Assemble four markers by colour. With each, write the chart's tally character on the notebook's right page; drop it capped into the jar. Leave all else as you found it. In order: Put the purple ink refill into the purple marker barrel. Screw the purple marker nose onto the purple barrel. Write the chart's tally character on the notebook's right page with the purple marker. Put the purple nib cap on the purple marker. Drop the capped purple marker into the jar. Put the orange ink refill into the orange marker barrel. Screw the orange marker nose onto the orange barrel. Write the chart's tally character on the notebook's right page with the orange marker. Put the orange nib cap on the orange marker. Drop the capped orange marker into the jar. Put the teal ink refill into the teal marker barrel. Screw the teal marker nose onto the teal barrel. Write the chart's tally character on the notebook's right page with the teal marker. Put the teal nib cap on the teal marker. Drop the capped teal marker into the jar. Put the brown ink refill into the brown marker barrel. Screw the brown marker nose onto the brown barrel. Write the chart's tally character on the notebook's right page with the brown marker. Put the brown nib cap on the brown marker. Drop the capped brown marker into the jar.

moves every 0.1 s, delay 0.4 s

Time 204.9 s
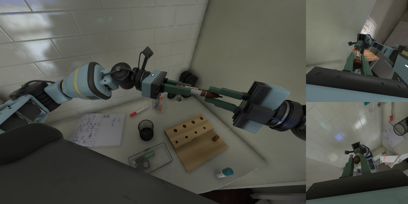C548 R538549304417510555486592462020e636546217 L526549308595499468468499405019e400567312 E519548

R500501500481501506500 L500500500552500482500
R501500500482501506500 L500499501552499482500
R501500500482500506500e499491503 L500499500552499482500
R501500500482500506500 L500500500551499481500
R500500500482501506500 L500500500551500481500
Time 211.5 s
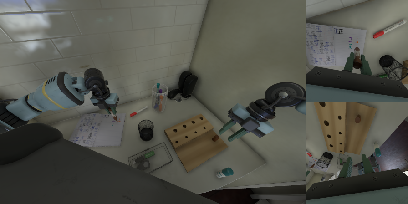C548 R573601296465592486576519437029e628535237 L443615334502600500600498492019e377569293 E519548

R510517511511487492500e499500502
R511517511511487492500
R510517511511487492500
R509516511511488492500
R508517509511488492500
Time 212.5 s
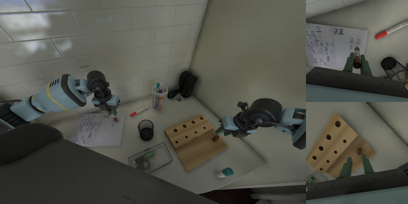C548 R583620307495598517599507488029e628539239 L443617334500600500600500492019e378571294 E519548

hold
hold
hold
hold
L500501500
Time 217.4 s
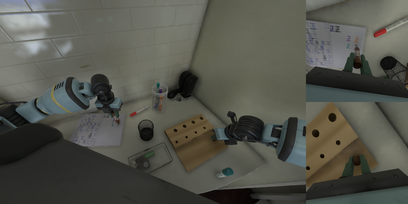C548 R584635308500597526600500500019e627547240 L446619332500600500600500492019e379573294 E519548

R500491500 L498503500
R500490500 L500503497
R500489500 L500501494
R500489500 L500501492
R499489500 L500501493
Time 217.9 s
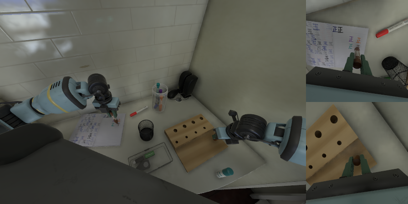C548 R585633308500597526600500500019e627546239 L443619332500600500600500492019e377571293 E519548

R499490500 L500499496
R500491500 L500498498
R501492500 L498498500
R501494500 L496499500
R500496500e500494500 L497501500
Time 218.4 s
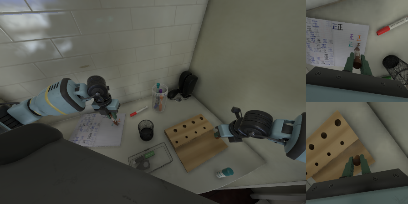C548 R584627308500597526600500500019e628544238 L443619329500600500600500492019e376571292 E519548

R499497500 L500503500
L505503501
L510501501
L512501500
L510501500
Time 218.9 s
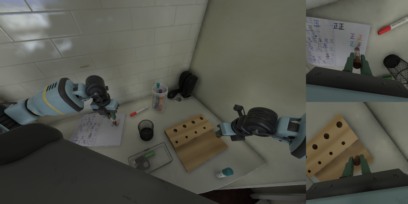C548 R585623308500597526600500500019e628541238 L442619329500600500600500492019e375570291 E519548

L506499500
L502497500
L501493500
L499488503
L496480515
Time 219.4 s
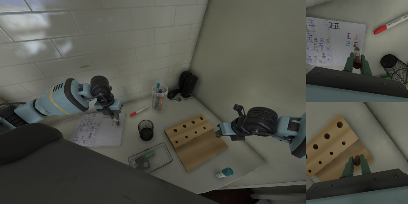C548 R584623308500597526600500500019e628541238 L447619329500600500600500492019e379573294 E519548

L493476526
L495483520
hold
R500500500
L500500500
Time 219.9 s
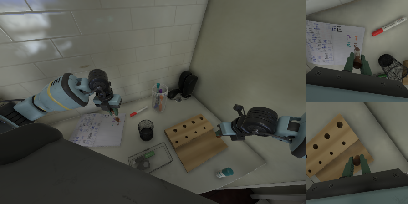C548 R584623308500597526600500500019e628541238 L446612334500600500600500492019e379571295 E519548

hold
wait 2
R498496499498502503500 L506494498499499497500
R495491498497505506500 L513488495497499492500
R491485497495508509500 L520480493496500487500
R488481496493510512500 L525475491495500484500
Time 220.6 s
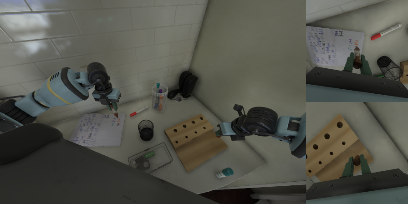C548 R584623308500597526600500500019e628541238 L445609337500600500600500492019e381570297 E519548

R488479497493511513500 L528473490494500483500
R488479497493511513500 L528473490493500482500
R487479497493511513500 L528472490493500482500
R487479497493511514500 L528471490494500482500
R487479497493511514500 L528471490494500482500
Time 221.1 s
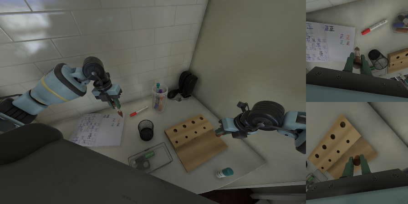C548 R581617307490598520598513488019e629539237 L453601334518598495598482494019e381570298 E519548

R487479496492511513500 L528471490493500482500
R488479497492511513500 L528472491493500482500
R488478498493511513500e502497495 L528472491494500482500
R487478497493511513500e502497495 L529473490494500482500
R487478497493511514500e502498495 L530474489494500482500
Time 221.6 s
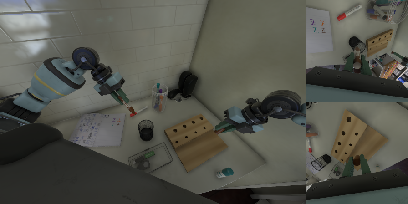C548 R573604305466593511586535463019e630538234 L470584328551584482585447498019e384572299 E519548

R488479498493510514500 L531477489494500482500
R488477498493511513500 L532476489494500482500
R488478498493511513500 L532478489493500482500
R488478498493511514500 L532479489494499482500
R488478498493511514500 L532479488494499482500
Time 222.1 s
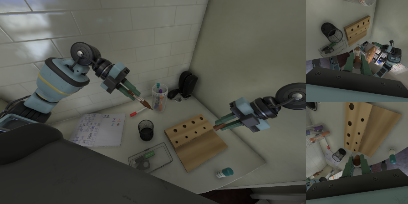C548 R566592303445583508565548441019e631537231 L486569322576559474563422506019e390578301 E519548

R488477498493511513500 L533479488494500482500
R488477499493511513500 L532479489494500482500
R489477499493511513500 L530480490494500483500
R489477499493511514500 L525484491495500486500
R489477499493511514500e503498490 L518489493496500490500
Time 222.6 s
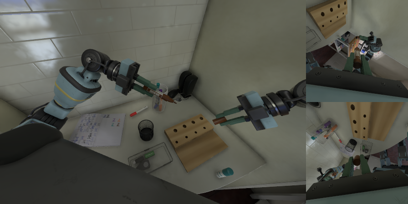C548 R560581302429570511540552425019e633538227 L502559317590531469537408515019e399587301 E519548

R489477499493511513500 L509494497498500495500
R489477499493511513500
R489477499493511513500
R489477500493511513500
R490477500493511514500
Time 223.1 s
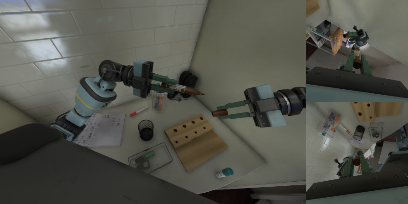C548 R554568302417552519510548413019e634539223 L517549312594502467511404524019e412597300 E519548

R491478500494510513500
R492482500495508510500
R494487500496506508500
hold
R500498499499501501500
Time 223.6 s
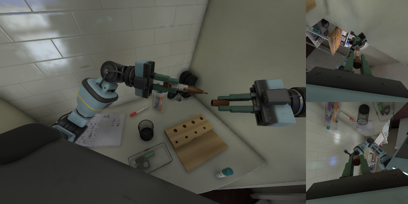C548 R548555302411532533478533408019e636539217 L517549312594501467509404525019e413597300 E519548

R500500500
hold
hold
hold
L504501496500499498500
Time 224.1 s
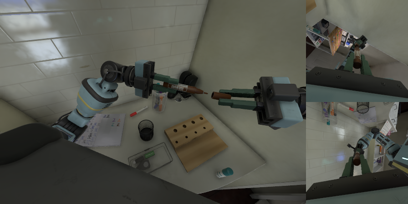C548 R546550302411525538468526409019e636539216 L517549312594501467509404525019e413597300 E519548

L510501493499498497500
L516500491
L519499492
L518499494
L514500496
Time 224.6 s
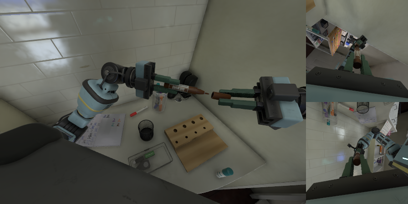C548 R546550302411525538468526409019e636539216 L519549310595499468508403525019e413598299 E519548

L513500496
L513499496
L512499495
L512499495
L511500495
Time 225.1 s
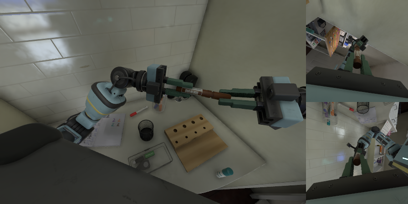C548 R546550302411525538468526409019e636539216 L527549307595498469507404526019e420599300 E519548

L507500495
L500500497
L494500500
L494500501
L495499501
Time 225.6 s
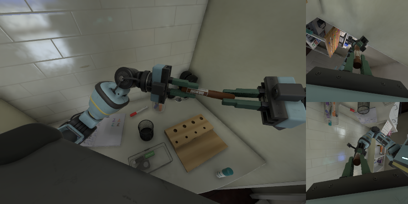C548 R548550301411525539468526409019e636539214 L530549307595499469507404525019e422598301 E519548

L497499501
hold
hold
R501500499500500500500
hold
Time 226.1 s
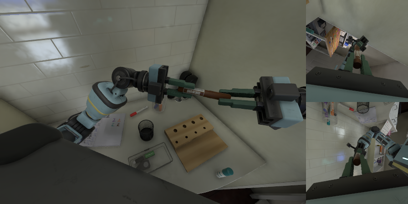C548 R545550302411525538468526409019e636539216 L528549307595499469507404525019e420598300 E519548

hold
R501500500500500500510
hold
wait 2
R504500499500499500520 L498501501
R521500493 L490501505501500501500
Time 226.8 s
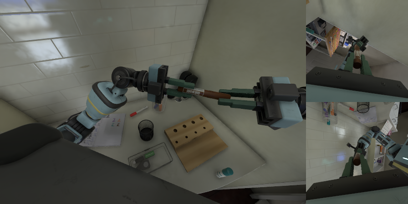C548 R545550302411525538468526409019e636539216 L528549307595499469507404525019e420598300 E519548

R539500487 L483502510502500504500
R547499483e505502462 L485505516504500509500
R545500484 L490508521505500514500
R528500491 L494508525506499516500
R509500497500500500500 L496508526507499517500
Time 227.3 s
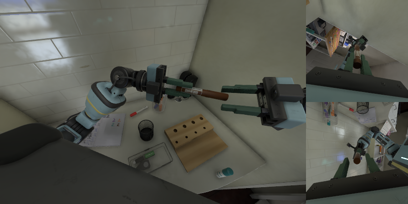C548 R552550300411525538469526409049e637540209 L525549309595500469508403525019e417597300 E519548

L495510525508499518500
R499500500 L495509525508499518500
L495509525508499518500
L495509525507499518500
L495509525507498518500
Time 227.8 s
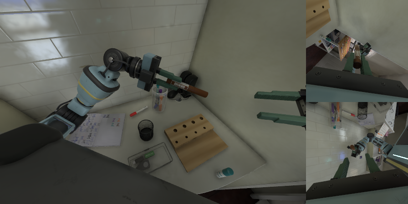C548 R567549294411525538468526409049e638540199 L520553319592525471531406516019e414586308 E519548

L495508525508499518500
L494508525508499518500
L494507526508499518500
L494507526508499518500
L494507526508499518500
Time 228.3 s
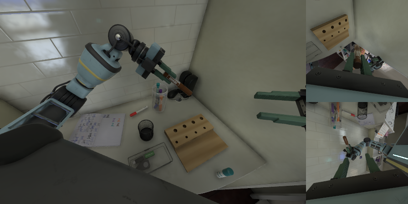C548 R567549294411525538468526409049e638540199 L517558333578558478560420505019e418570317 E519548

L493507526508499518500
L493506525507499518500
L493506525507498518500
L493506526508499517500
L493506526508499517500
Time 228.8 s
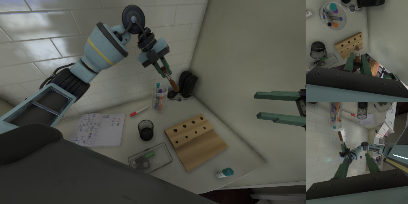C548 R567549294411525538468526409049e638540199 L514562347554583490584445496019e426556322 E519548

L493505525508499517500e520474500
L494504521507499515500e517475499
L495502517505499511500
L497502509503500506500
hold
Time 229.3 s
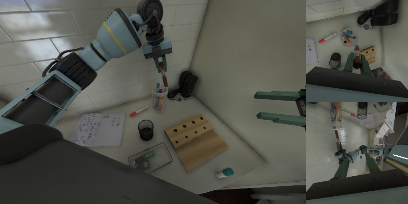C548 R567549294411525538468526409049e638540199 L510565361524597503597476492019e437544323 E519548

hold
hold
hold
hold
L509507503496500502500
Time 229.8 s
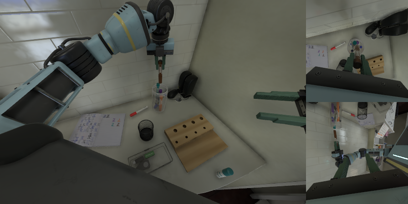C548 R567550294411525538468526409049e638540199 L508567369507599511600494492019e443537323 E519548

L517514505493500503500
L517519504494500503500
L512521503497499501500
L506521503
L503519502500500500500
L502515502
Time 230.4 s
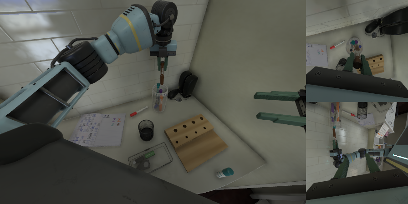C548 R567550294411525538468526409049e638540199 L511570370504600505600496492019e451537322 E519548

L502511501
L501506500
hold
hold
hold
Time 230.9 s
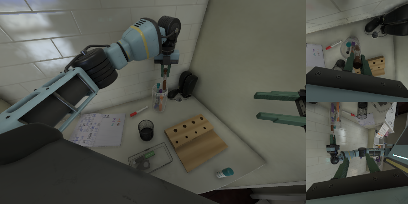C548 R567550294411525538468526409049e638540199 L515581371503600502600497493019e456541321 E519548

hold
L500502500
L500504500
L500506500
L500506500
L500506500
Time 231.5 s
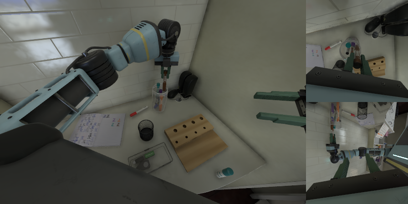C548 R567550294411525538468526409049e638540199 L515582371503600502600497493019e456542321 E519548

L500506500
L500506500
L500500500
hold
hold
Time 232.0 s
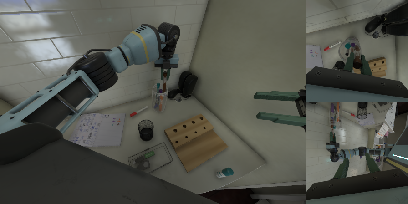C548 R567550294411525538468526409049e638540199 L515584371503600502600497493019e456543321 E519548

hold
hold
hold
hold
L498500500501500498500
L496501499502500496500
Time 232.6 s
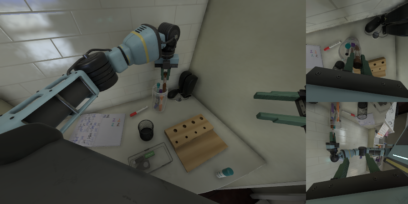C548 R567550294411525538468526409049e638540200 L515584371503600502600497493019e456543321 E519548

L496502499
L498504499
L501505500
L501506500
L500506500
L499506500
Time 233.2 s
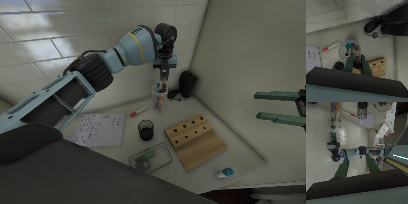C548 R567550294411525538468526409049e638540199 L514585371507600504600493493019e451545322 E519548

L500505500
L500505500
L500505500
L500506500
L500506500
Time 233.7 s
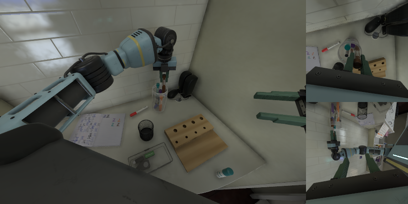C548 R567550294411525538468526409049e638540199 L514588371507600504600494493019e451546322 E519548

L500506501
L500505501
L500505500
L500506500
L500506500
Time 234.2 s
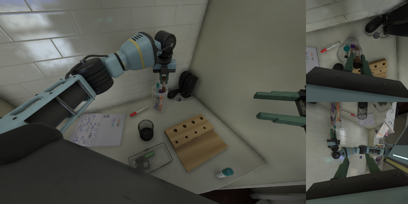C548 R567550294411525538468526409049e638540199 L514591371507600504600494493019e450548322 E519548

L500506500
L500505500
L500505500
L500505500
hold
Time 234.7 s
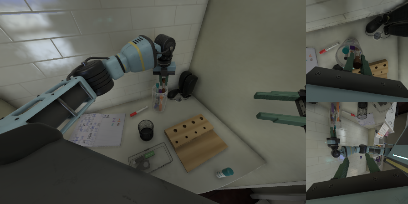C548 R567550294411525538468526409049e638540199 L514594371507600504600494493019e450549322 E519548

L500501500
hold
hold
L500500500500500500512
hold
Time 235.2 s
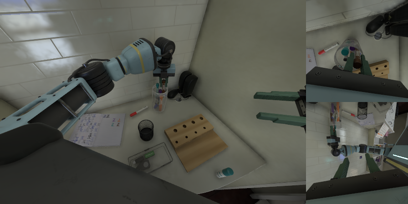C548 R567550294411525538468526409049e638540199 L514597371507600504600494493019e450551322 E519548

hold
hold
L500493500
L500481500
L498470497500500500529
L493464491
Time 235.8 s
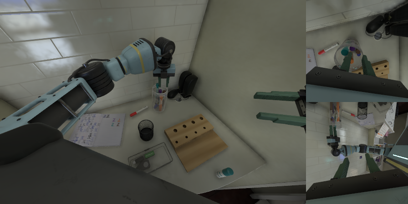C548 R567550294411525538468526409049e638540199 L514597371507600504600494493031e450551322 E519548

L485470481
L475483470
L469493463500500500500
L466496458e449500499
L468497459e453497496
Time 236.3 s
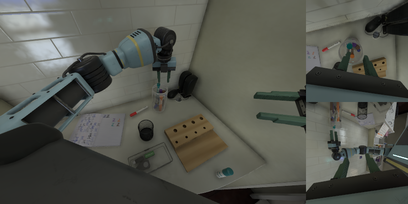C548 R567550294411525538468526409049e638540199 L513585369507600504600494493046e448545322 E519548

L474498466
L482499476
L492500489
hold
hold
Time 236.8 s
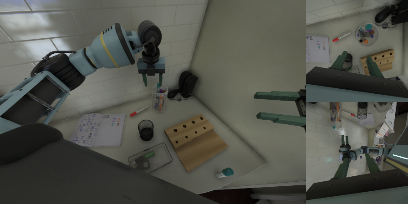C548 R567550294411525538468526409049e638540200 L496579348507600505600493493060e420546322 E519548

L500501500
hold
hold
hold
hold
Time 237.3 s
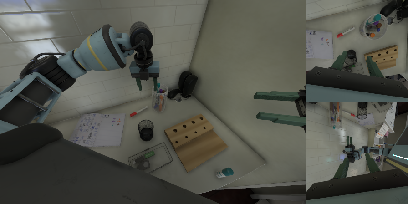C548 R567550294411525538468526409049e638540199 L493579343507600504600494493060e418546322 E519548

hold
hold
hold
hold
hold
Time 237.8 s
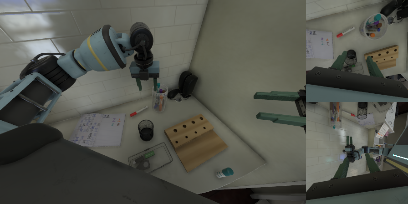C548 R567550294411525538468526409049e638540199 L493579343507600504600494493060e418546322 E519548

hold
hold
hold
hold
hold
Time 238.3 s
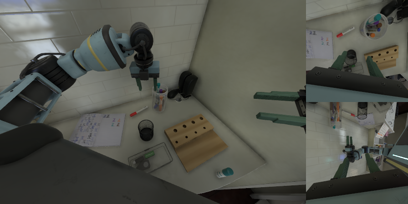C548 R567550294411525538468526409049e638540200 L493579343507600504600494493060e418546322 E519548

done
